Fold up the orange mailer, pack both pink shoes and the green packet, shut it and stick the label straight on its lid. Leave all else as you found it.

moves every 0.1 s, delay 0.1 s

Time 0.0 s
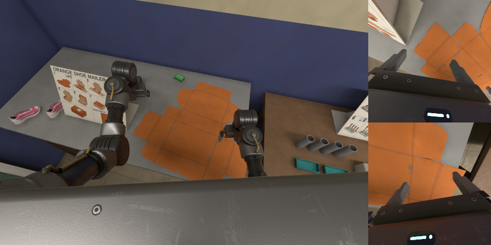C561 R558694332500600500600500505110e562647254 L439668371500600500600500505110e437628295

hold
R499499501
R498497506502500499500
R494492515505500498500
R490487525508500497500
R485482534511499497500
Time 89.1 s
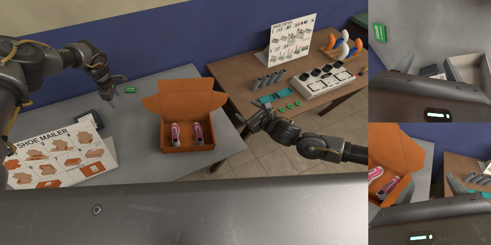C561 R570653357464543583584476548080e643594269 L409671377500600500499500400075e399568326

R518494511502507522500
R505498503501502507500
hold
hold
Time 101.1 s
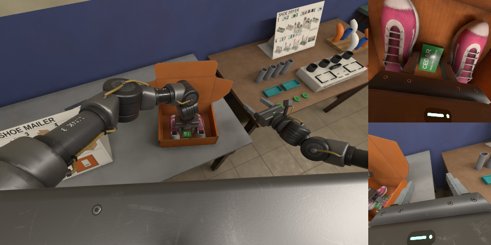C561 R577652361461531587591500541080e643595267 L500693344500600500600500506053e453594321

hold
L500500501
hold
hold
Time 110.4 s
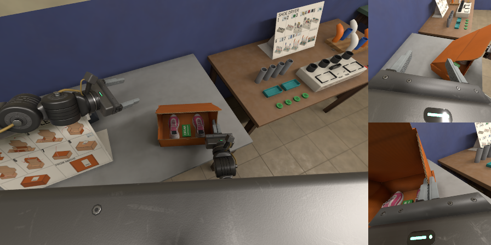C561 R533661342495512599600500505002e590643247 L451615349562545564557531424085e350582276

L550497495493512513500
L549497494493511515500
L547498495493511516500
R500502501 L547500495493511516500
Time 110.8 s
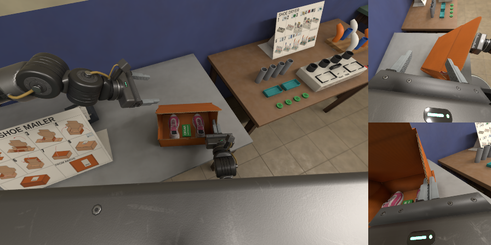C561 R533661342495512599600500505002e590643247 L475612347562564545532531411085e373571310

L546504496493511515500
L543513497492511515500
L537524496493510514500e559489527
L522529487496506509500e535502514
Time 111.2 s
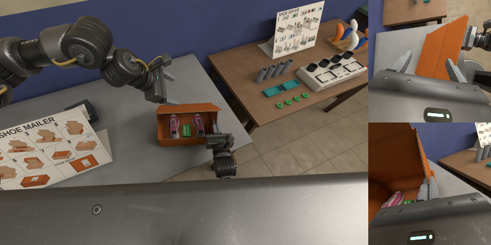C561 R532661342495512599600500505002e590643247 L492615345554579530513527405085e393563324

L508530480
L500532483
L499534491500500499486
L498535498
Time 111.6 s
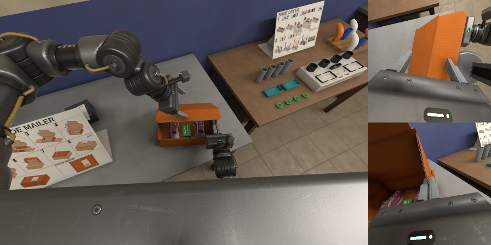C561 R532661342495512599600500505002e590643247 L498627339549584524506524403084e403568327

L498532503501500500470
L499526508503500500500
L499519510505499500482
L499513510510499501500
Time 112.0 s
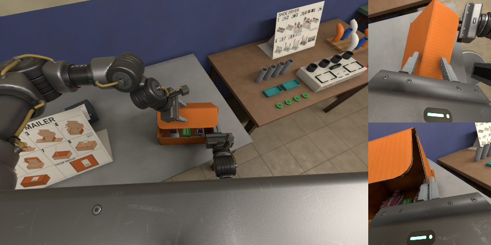C561 R533661342495513599600500505002e590643248 L498640339549584524505525403054e402579324

L498512508513500502485
L498510509510500501500
L498509508504500501500
L498508507
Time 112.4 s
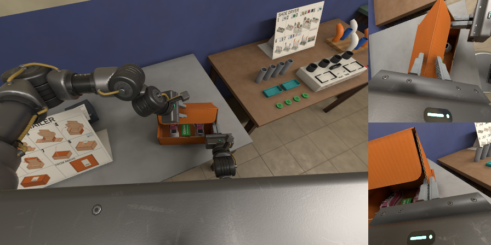C561 R532662342496513599600500505002e589643248 L498642342549579537505540408030e401583323

hold
L498506502499499500500
hold
R500499500500499501514
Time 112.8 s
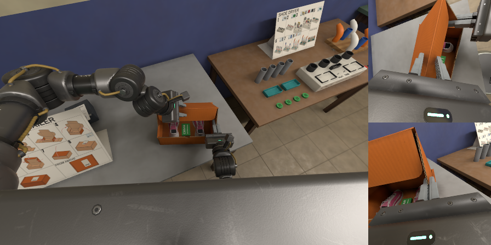C561 R532662342496514599600499504002e589643247 L498642344548579538505541409030e401584322

L499502501500500500500
R500499497 L500500500501500500500
R501497481500500500500 L500500498502500500500
R504493466 L501503495504500500500
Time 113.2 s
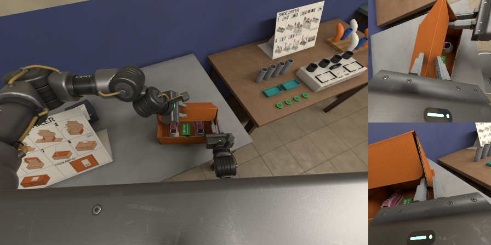C561 R533661342495514599600500505016e590643247 L498643343548579538505541409030e401584322

R513493469 L501510491509500500500e496517492
R523495482500500499500 L501516487514500500500e491530484
R526496490501498494500 L501518487515500500500
R524496493502496489540 L501518489514500500500e484546466
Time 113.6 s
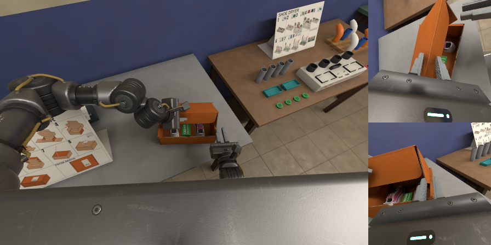C561 R539658330495514599600498505016e600639238 L498647339548572550505555416030e399595317

R522496495502496488540 L501516490512500500500e485547462
R519495498502496490540 L499515492511500500500e490541464
R518495500501497491534 L498514494510500500500e497535469
R518496506501497489500 L497516495511499500500e505534470
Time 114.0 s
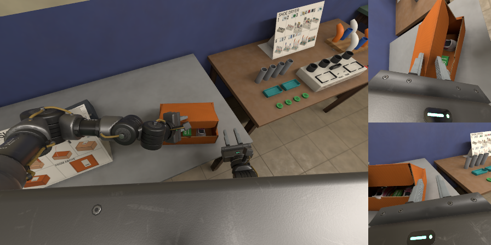C561 R547656328491512599598484511040e609635238 L499653336549564560504567426030e396609305

R517495514502496487500 L497519495513499500500e512538466
R514493522503495486500 L496517495510499501496e509529472
R510494526502494485500 L496510497499500501509
R506494528502494485500 L498503499490501500500
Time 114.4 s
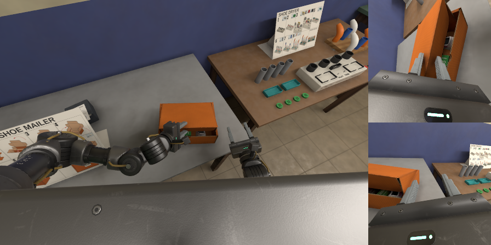C561 R555654335487511598591463516060e619628246 L499660333548554569504577437029e398622294

R504495529502495485500e511490526 L498501500486501501500
R503495529502495485500 L497501499486501501504
R501496529502494485500 L497501499487501500500
R500496529502494485500 L497501498488500500500
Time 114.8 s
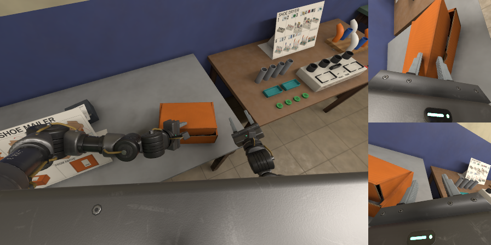C561 R557651347481512598579442522060e623624256 L498661332549566557502564423037e394614300

R497496529502495485500 L498501498489500500500
R494497529502495485500 L498505496491500501531
R491498529502494485500 L499511490497500501500
R488499527502494485500 L500514485498500500531
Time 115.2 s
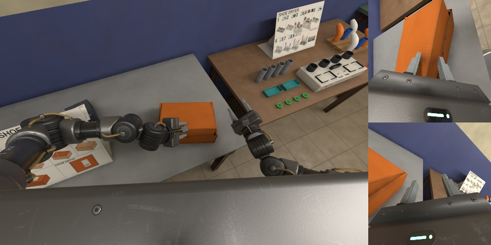C561 R555650358477513596564427525060e623622263 L498662331549573547502554416049e395611303

R486499525502495485500 L500517484492500500500
R484500525502495485500 L499519488486500500500
R483502525501495485500e491496526 L500517494483500499500
R483502524501494485500 L500514497484500500500
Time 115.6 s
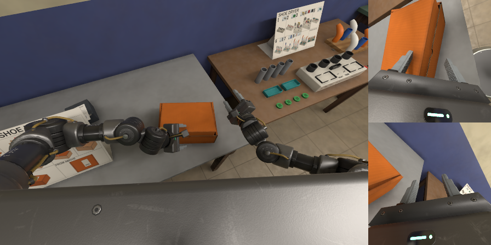C561 R550650370473516595543414527060e620622273 L498668326549577540502545410081e396613302

R482502524502494485500 L499511498487500500500
R482502523502494485500 L499507499492500500500
R481501523502495485500 L499504499496500500500
R485500519502496487500
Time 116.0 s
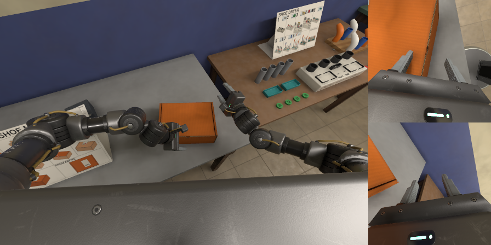C561 R542651381469520593521406527060e615620283 L498673324550583525502527404081e398611305

R492500509
L500493500
L500477500
L496465502500498501500e501477519
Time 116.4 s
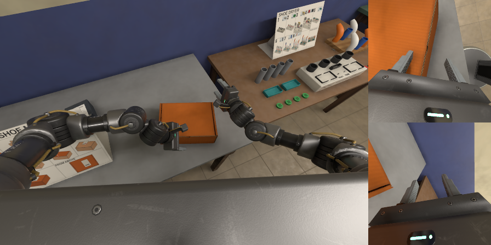C561 R538651386468522592509404526060e612620288 L498673324550583523502526403080e399611305

L487464504501496502500e498472520
L478470506501494503460
R500500500 L469478508500493503460
L464485510500493503460
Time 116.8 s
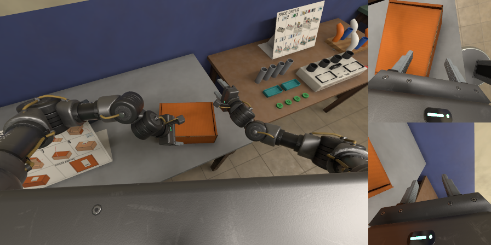C561 R538651385468522592509404526060e612619288 L492658326546584527507527404077e397600312

L461488510501493503460
L469491508501495503460
L485496504500497502467
L497499501
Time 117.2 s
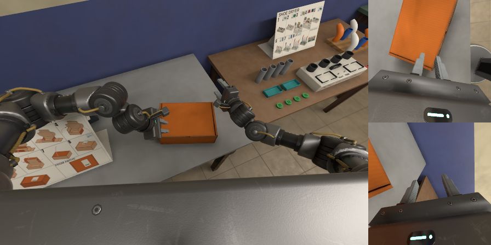C561 R538651386468522592509404526060e613619288 L478652330540586532515528405019e388593312

L501500500500500500500
hold
hold
hold
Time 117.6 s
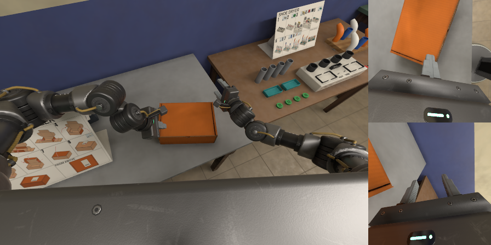C561 R538651385468522592509404526060e612619288 L476652330539586532516528405000e387592311

hold
hold
B500500502
B500500508
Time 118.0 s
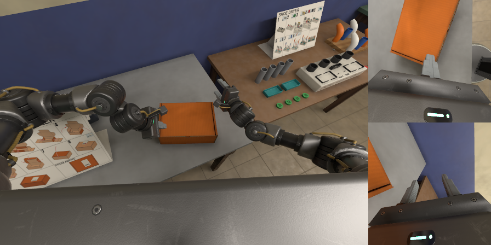C561 R538651385468522592509404526060e612619288 L476652330539586532516528405000e387592312

B500500519
R498500500 B500500531
L498500500 B500500541
B500500549
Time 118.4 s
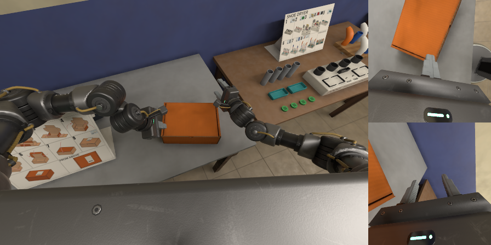C561 R538651385468522592509404526060e612619288 L476652330539586532516528405000e387592312

R499499500 B500500557
R499499500 B500500563
B500500569
R499500500 L499500499 B500500574
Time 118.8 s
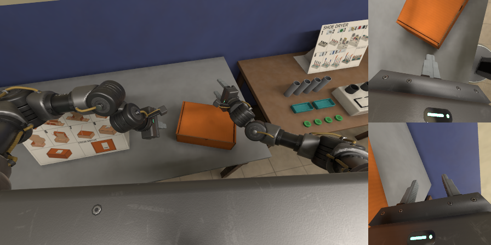C561 R538651386468522592509404526060e612620288 L476652330539586532516528405000e387592311

B500500578
B500500578
B500500577
R500500499500499500500 B500500576
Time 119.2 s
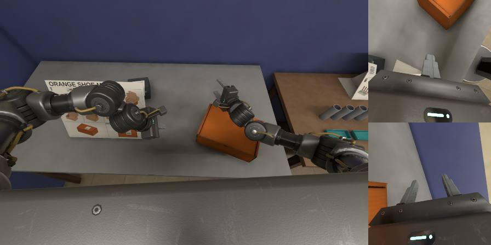C561 R538651386468522592509404526060e612620288 L476652330539586532516528405000e387592311

B500500574
B500500568
B500500563
R501499500 B500500556
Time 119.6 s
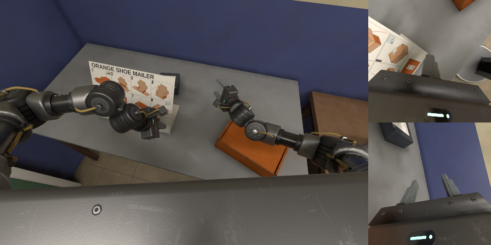C561 R537651386467522592509404526060e612619288 L476652330540586532516528405000e387592311

B500500547
B500500538
B500500528
R502500499 L502500500 B500500518
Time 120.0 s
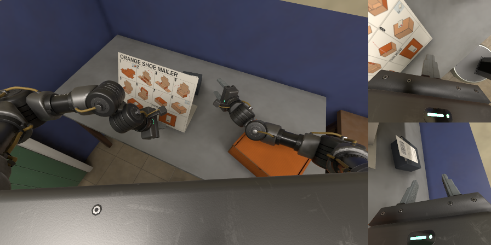C561 R538651386467522592509404526060e612619289 L476652330540586532516528405000e387592311

R502500499500501500500 B500500508
hold
R501500500
hold
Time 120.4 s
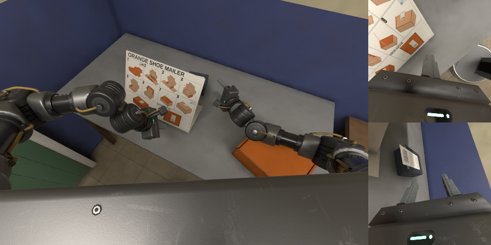C561 R538651385468522592509404526060e612619288 L477652330540586532516528405000e387592311

hold
hold
R488514508498499500500
R476527517496499501500
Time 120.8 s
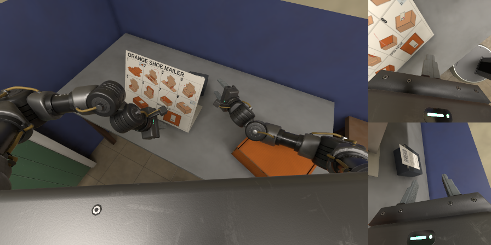C561 R538651386468522592509404526060e612619288 L477652330539586532516528405000e387592311

R470533521495499501500
R470533519496498501500
R471530513502499499500
R473528508507500498490
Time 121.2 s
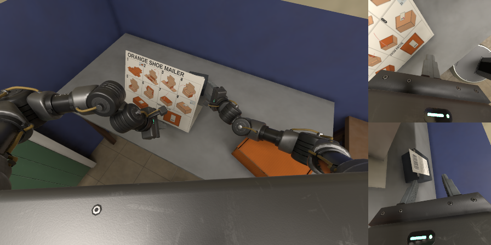C561 R527664393465527590509406532060e598624294 L477652330539586532516528405000e387592311

R477523509509500497500
R483515514508500497472
R488510515506500498500
R493507512504500499460
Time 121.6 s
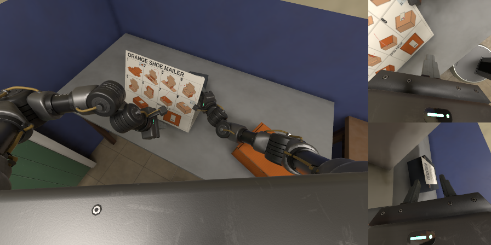C561 R516674400466516592506402519034e575630297 L477652330539586532516528405000e387592312

R497504507502500499468
hold
R501499501500501500500
hold
